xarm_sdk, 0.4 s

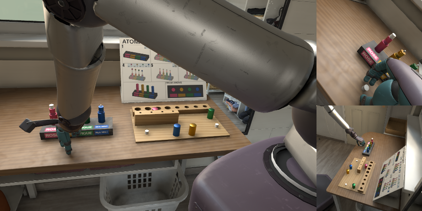R 576 303 17, 7 1 -100, 100 4 7, 26, tips 15 25 124, 24 67 125, 6 67 125, -10 40 66, -22 39 59. Camera -31 339 479, 76 -45 -47, -48 -87 7
arm.set_servo_cartesian([575.9, 302.6, 16.8, 175.8, -0.3, 92.6])
arm.set_gripper_position(234)
arm.move_thumb(14.8, 25.3, 124.4)
arm.move_index(23.8, 66.6, 125.0)
arm.move_middle(5.8, 66.9, 125.1)
arm.move_ring(-10.0, 40.1, 65.7)
arm.move_little(-21.5, 39.4, 59.4)

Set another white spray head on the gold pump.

arm.set_servo_cartesian([573.4, 304.9, 16.8, 176.4, 0.1, 92.6])
arm.set_gripper_position(224)
arm.move_thumb(14.7, 26.7, 124.4)
arm.move_index(23.3, 67.0, 125.4)
arm.move_middle(5.8, 67.3, 125.1)
arm.move_ring(-10.0, 40.0, 65.7)
arm.move_little(-21.3, 39.5, 59.4)
